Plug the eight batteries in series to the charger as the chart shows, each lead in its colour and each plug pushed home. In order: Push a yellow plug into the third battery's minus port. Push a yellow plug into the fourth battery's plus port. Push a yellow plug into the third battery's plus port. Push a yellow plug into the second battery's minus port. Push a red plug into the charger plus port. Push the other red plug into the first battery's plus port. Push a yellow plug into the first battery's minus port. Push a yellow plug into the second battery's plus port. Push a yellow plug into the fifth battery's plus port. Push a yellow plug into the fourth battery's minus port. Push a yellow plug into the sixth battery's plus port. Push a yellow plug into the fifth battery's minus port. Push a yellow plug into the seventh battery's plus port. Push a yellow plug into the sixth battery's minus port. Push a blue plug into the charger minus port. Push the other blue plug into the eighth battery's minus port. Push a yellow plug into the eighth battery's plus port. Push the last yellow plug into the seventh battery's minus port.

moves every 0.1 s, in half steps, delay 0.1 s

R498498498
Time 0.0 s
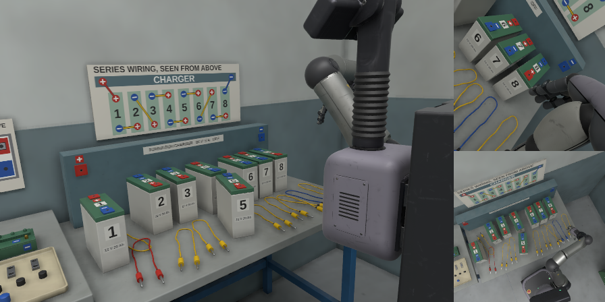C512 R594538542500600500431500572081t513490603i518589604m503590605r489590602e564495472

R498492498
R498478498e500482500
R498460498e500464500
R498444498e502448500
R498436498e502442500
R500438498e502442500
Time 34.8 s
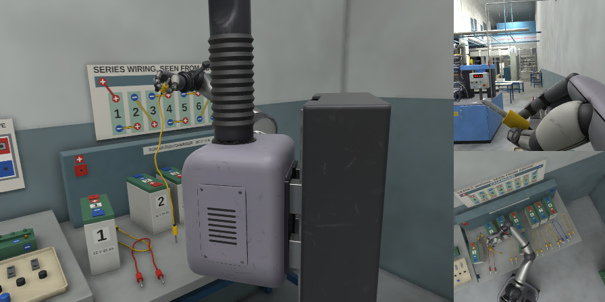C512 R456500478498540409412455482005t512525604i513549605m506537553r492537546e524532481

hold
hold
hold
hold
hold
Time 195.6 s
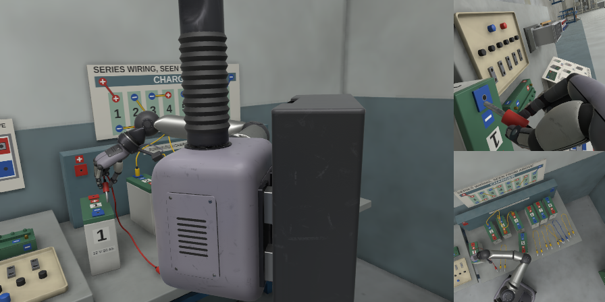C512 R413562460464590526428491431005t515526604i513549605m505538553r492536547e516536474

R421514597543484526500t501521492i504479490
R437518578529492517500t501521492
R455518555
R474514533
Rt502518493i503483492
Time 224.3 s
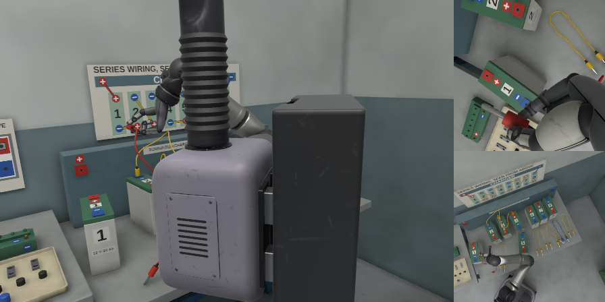C512 R435526465404529494527594519005t513526604i513549605m505538553r492536546e523541471

R434572575515500481500t502518494i503483493
R426568573512500482500t503520492i504480491
R420564572512500482500t503521492
R415560569512502484500
R409556566514502485500
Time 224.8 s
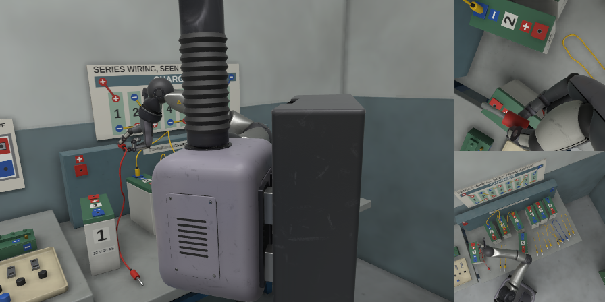C512 R422541480409542496539588528005t514526604i513549605m505538553r492536546e518536473

R406554563513502487500
R402554560513500489500
R402554554514500491500
R399556549515500495500
R398556544517500498500e399482493
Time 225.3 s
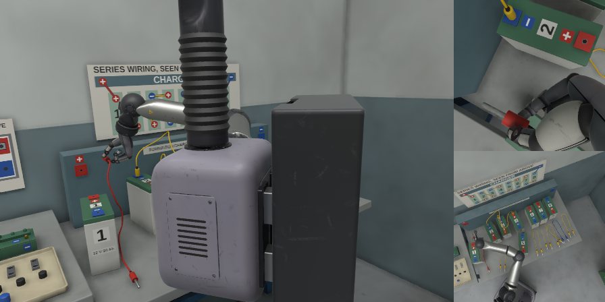C512 R404553493414551500548581535005t513526604i513549605m505538553r492536546e502526475

R400556543516500500500
R408552545512500501500
R422546546510500502500
R441534542
R462522532
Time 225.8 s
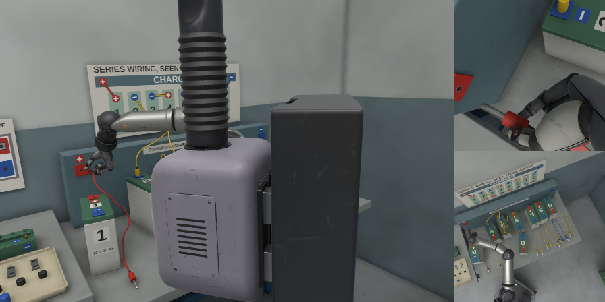C512 R385565503415552505549576542005t513526604i513549605m505538553r492536546e483524473

R477512519
Rt502518494i503483493
Rt501511497i502489496
Rt501509497i501491497
hold
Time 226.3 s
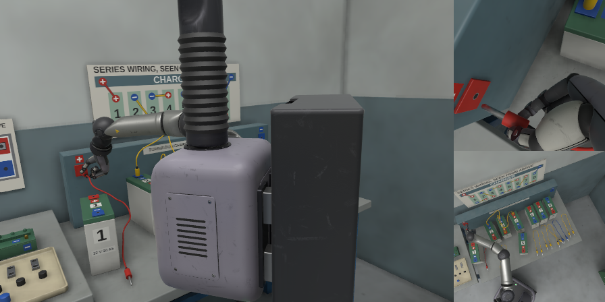C512 R380568507414551506548576543005t513526604i513549605m505538553r492536546e477525471

hold
hold
R500496498
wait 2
R500496500500510500500
R500496502498518500500
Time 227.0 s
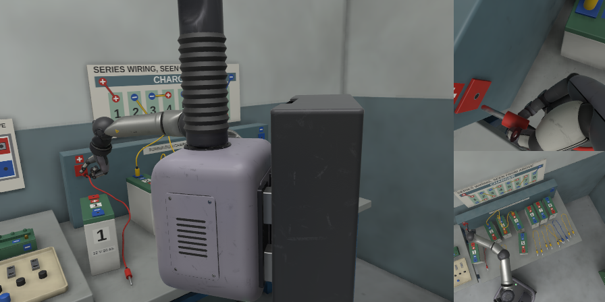C512 R380568508414551506548576543005t513526604i513549605m505538553r492536546e477525471

R499498506498518500500
R496498509500514500500
R493500511500508500500
R491498512
R492498508
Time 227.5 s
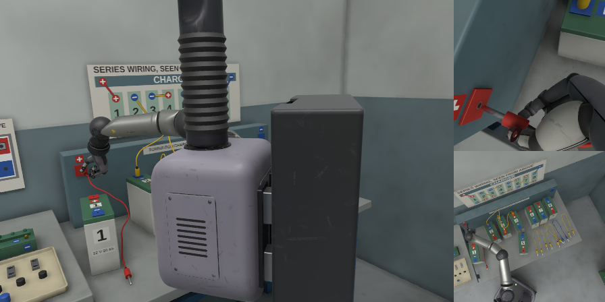C512 R379568510415551514552576537005t513526604i513549605m505538553r492536546e474525470

hold
Rt502511497i502489496
Rt502513496i502487495
Rt503515495i503485494
Rt503517494i503483493
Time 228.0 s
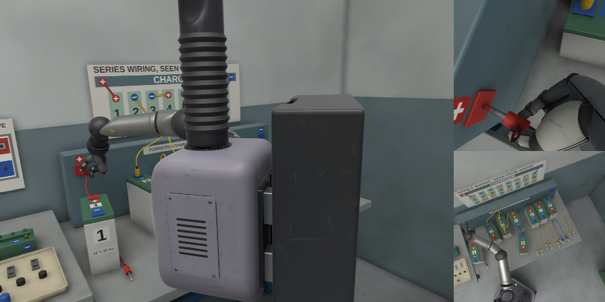C512 R378568511415551514553576537005t513526604i513549605m505538553r492536546e472525469

Rt503519493i503481492
R500498500t504521492i504479490
R503498495
R507498487
R510498482t505517494i502483492
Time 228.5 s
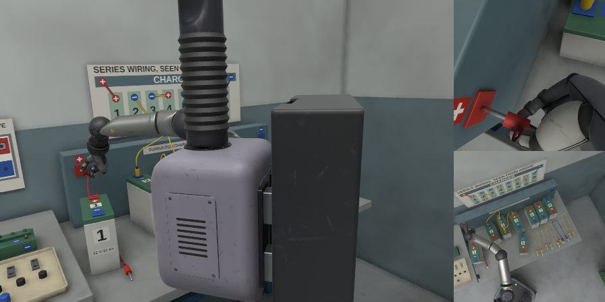C512 R378568510415551514553577537004t512527604i514548605m505538553r492536546e473525470

R512496482t503511497i502489496
R509496488t502509497i501492497
hold
hold
Rt501509498
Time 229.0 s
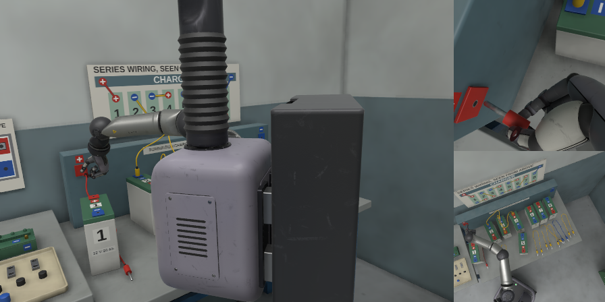C512 R380568508415551514553576537005t514526604i513549605m505538553r492536546e475524471

hold
hold
hold
hold
hold
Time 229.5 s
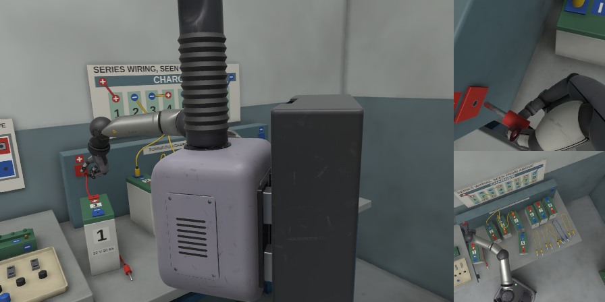C512 R380568508415551514553576537006t514526604i513549605m505538553r492536546e475524471

hold
hold
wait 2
R500494500502492500500
R500492502502486500500
R497492505502486500500
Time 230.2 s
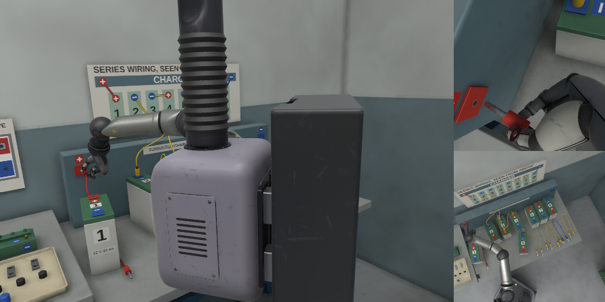C512 R380568508415551513552576538006t514526604i513549605m505538553r492536546e475524471

R496494509502490500500
R491496510
R491498512
R492498508
hold
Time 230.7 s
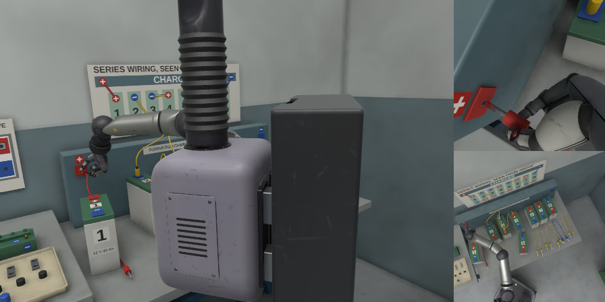C512 R378567510414551508549576542006t514526604i513549605m505538553r492536546e474525470

hold
hold
hold
hold
R498500500502502502500t500510497
R495504503503504503500
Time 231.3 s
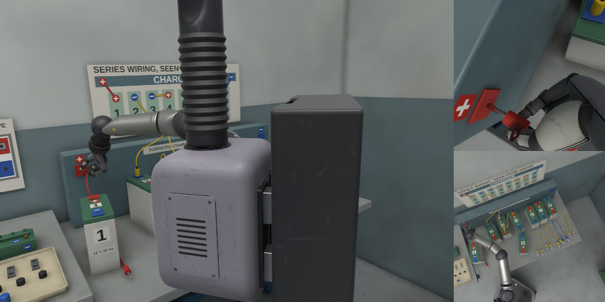C512 R378567511414551508549576542006t514526604i513549605m505538553r492536546e473525470

R492504508503504503500
R489502514i502490497
R488500516
R488498518
Rt503511497i502488496
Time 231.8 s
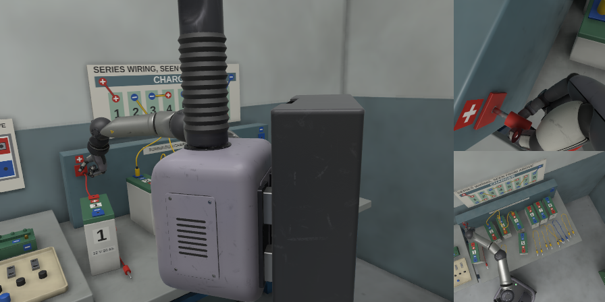C512 R376568513414550510549576542005t511526604i514550605m505538553r492536546e471526469

R492498508t504513496i502485495
Rt503516495i502483493
Rt504518494i503481492
Rt504520493i504480491
Rt505522491i504478489
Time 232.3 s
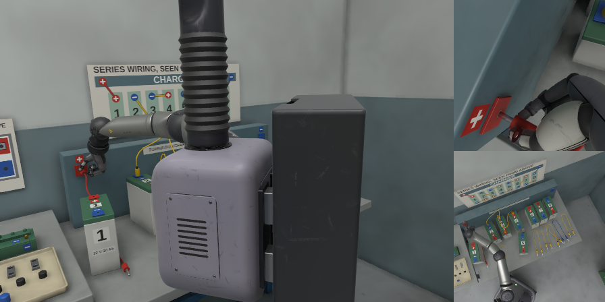C512 R375568515414550510549576542005t512527604i514549605m505538553r492536546e469526468

hold
hold
hold
Rt504524490i503476488
Rt505525489i504475487
R496498501
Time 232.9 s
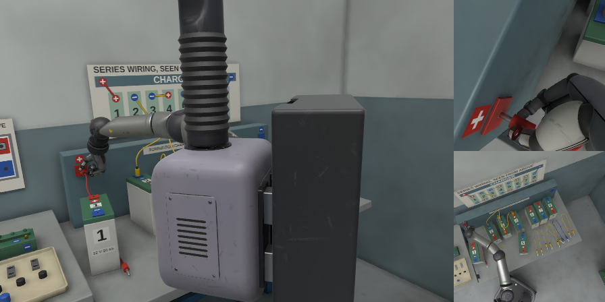C512 R375568515414550510549576542004t513527604i514549605m505538553r492536546e469526468

R493498505
R492498506
R492498506
hold
hold
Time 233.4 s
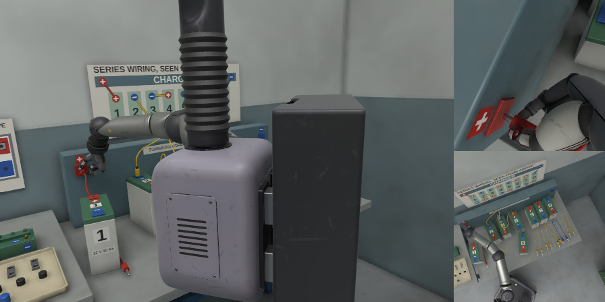C512 R375568516414550510549576542004t513527604i513549605m505538553r492536546e468526468

hold
hold
R496500499498506500500t503513496i503487495
R498498498497514497500t501500500i500499500
R500498492500518500500t500498500i500501500
R505498485503518503500t500497500i499502500
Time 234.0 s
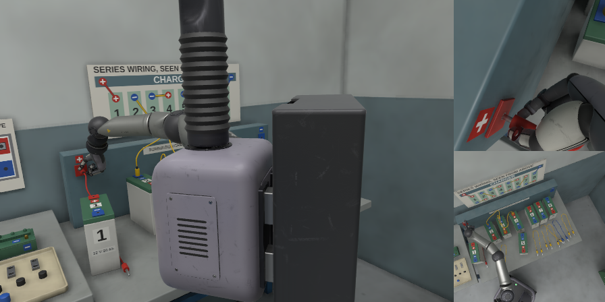C512 R375568516415550513551576539006t512526604i514550606m505538553r492536546e467526467

R515498469509518506500t500497500i499503500
R529498455509516506500t500495500i499506500m500500502r500499502
R526498459507512506500t500497500m500497504r500499504
Rm500500504r500499504
Rm500498504r500499505
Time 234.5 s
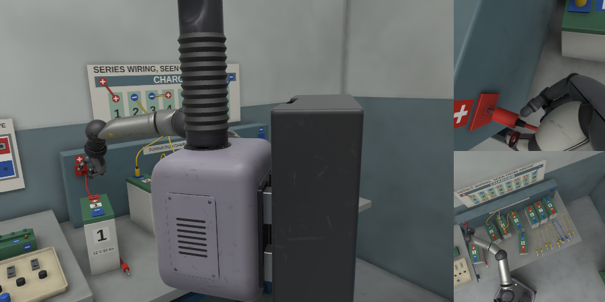C512 R378568510415547525553576537013t512521604i512556606m506536555r492535549e473524469

Rm500500506r500499505
Rm500500505
Rr500499503
R503496497502500500500t500503501i500495500m500501502
R503498497503504503500t500504501i500494500r500500501
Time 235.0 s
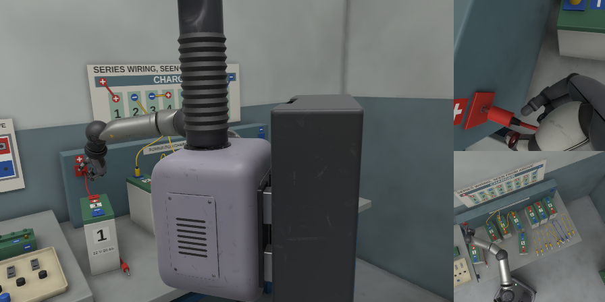C512 R378568510415546525553576537014t512521604i512557606m506536561r492534555e474523470

R501498496507506506500t500504500i501494500
R501498496507510506500t500506500i501493500
R501500496509510506500t500506500i501494500
R501500496509512506500t500505500
R498500498509512506500
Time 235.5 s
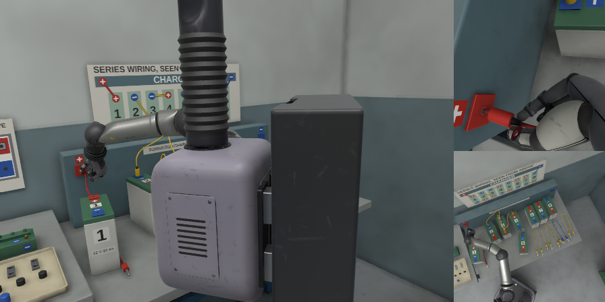C512 R378568510415542532552577538002t513528605i513548606m506537562r492534555e474523470

R498498498507510504500t501505498i501494498m500500499r500500499
R496498501505508503500t500503500i500499500m499500500r499500500
R495498505r499500500
R491498510r500500501
R489498514i500499499
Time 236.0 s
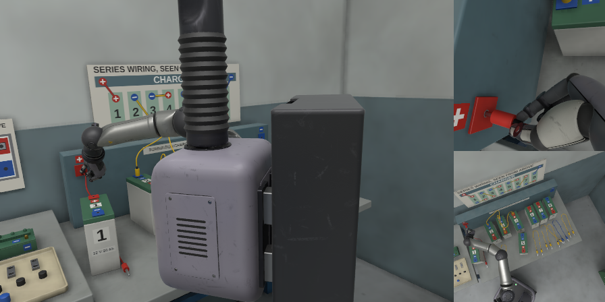C512 R378568510416539538552576538000t512530605i513548606m505537562r491534555e473523469

R488498518t500503500
R485498521t501503499
R483498521t502503499i500497499
R481500522
R481500520t504503499i501495499
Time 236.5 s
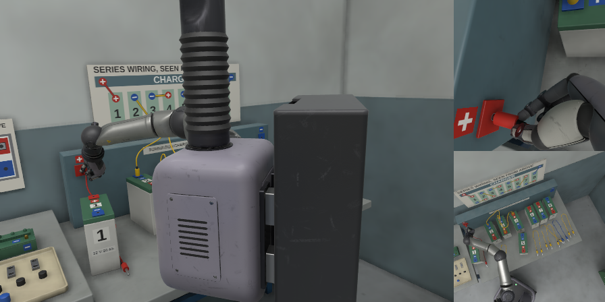C512 R376568513416539538553576537000t510531605i513549606m505537563r492534556e471524469

hold
R489498512
Rt505504499i501494498
Ri501493498
Rt506505499
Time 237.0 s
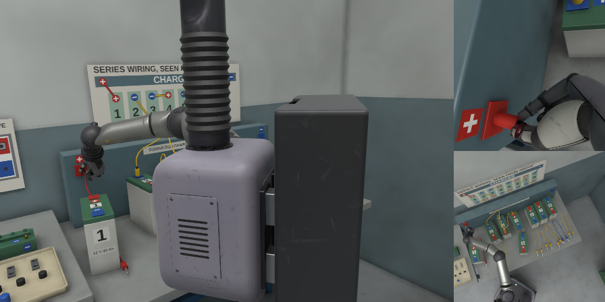C512 R376568514416539538553576537000t510531604i513550606m505537563r492534556e469524468

Ri501492498
R490500506t509500499i501496497
R498500498t509490499i500505497
R510498484t510481499i500514497
R537488465t509480499i500516498
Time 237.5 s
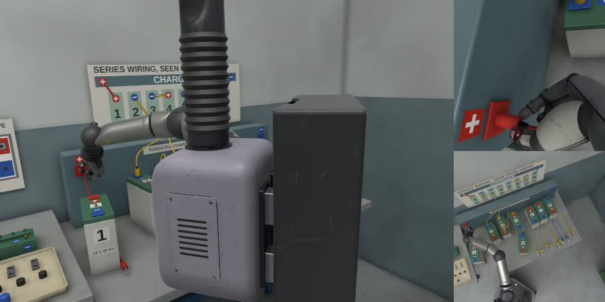C512 R375568514416538538552576538007t514525604i513553604m505537563r492534556e469524468

R566476443500500498500t500487500i500513500
R584462412499498494500t495496501i499505502
R585456386497498487500
R576454363496498481500t496502501m501500500
R565454351497498477500i500499500
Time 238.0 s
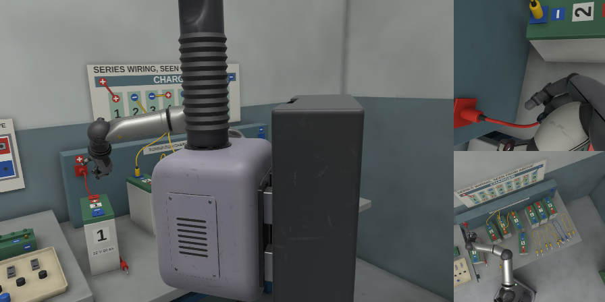C512 R388563500417542538555575537029t514511604i512567605m505537562r492534556e482521472

R558458343496496472500
R557464341497496469500e489466487
R561478342498496465500e475468484
R567496343501496459500
R571518348504496454500
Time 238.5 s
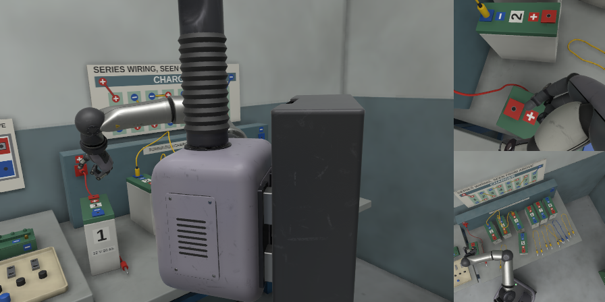C512 R401556469426558535568563537027t513512605i512566605m506537562r492534556e485515471

R574538355507496450500e435456461
R578566374512494447500e424446446
R579592397517494444500e413456439
R570620434521492445500
R557642468522492448500
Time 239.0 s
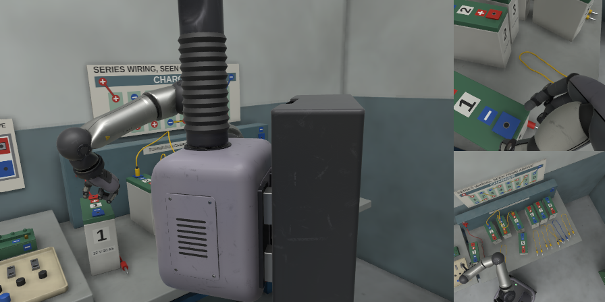C512 R416568444448577538583534544027t513512605i512566605m506537562r492534556e472506463

R540654497522492456500
R528658513521492464500
R519652515516492473500
R514636511511494480500
R509608506
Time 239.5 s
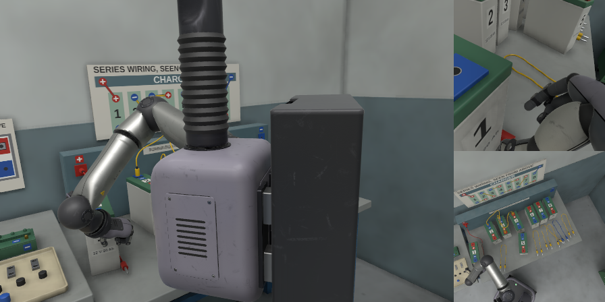C512 R423599444468582547586504551027t513512605i512566605m506537562r492534556e453515454

R505578503
R504546501
hold
hold
R500500498
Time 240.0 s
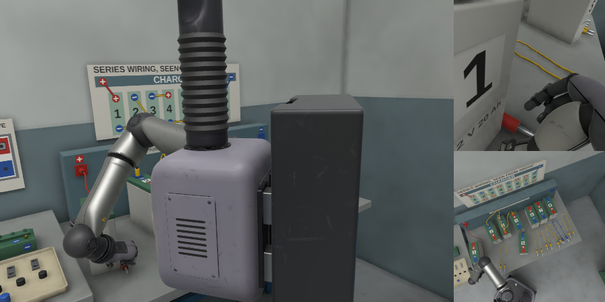C512 R424612445471583548585500552027t513512605i512566605m506537562r492534556e447525451

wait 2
R502504502504502501500t500505500i500495500
R504510509508504502500
R506518512507506504500i500495500
R506522512507506504500t500505500i500496500
R503522507t500505500i500496500
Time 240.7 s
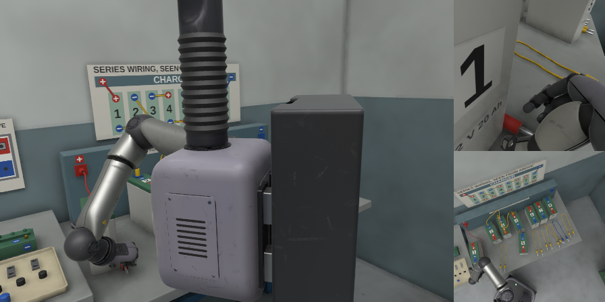C512 R425614446471581551586500550021t513516605i512562605m506537562r492534556e446527451

R501520504i500496500
R500514500t500505499i500496500
Rt500505499i500496500
R500502498i500496500
Rt499503500i500496500
